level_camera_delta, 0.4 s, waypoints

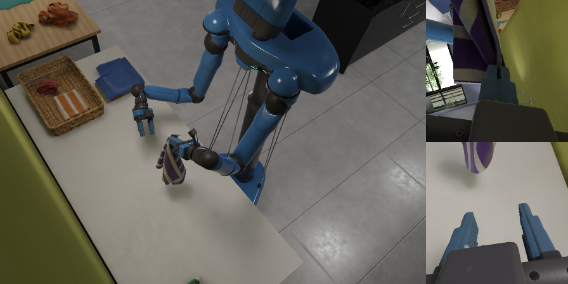R -216 1512 1044, 25 54 -80, -71 -47 -53, 52. L -73 1269 846, -69 37 62, -72 -42 -55, 3. Base. Camera 2554, 7 83 55, 100 -8 0

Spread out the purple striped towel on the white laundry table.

R500500500 L500500500500500500499 B500500500
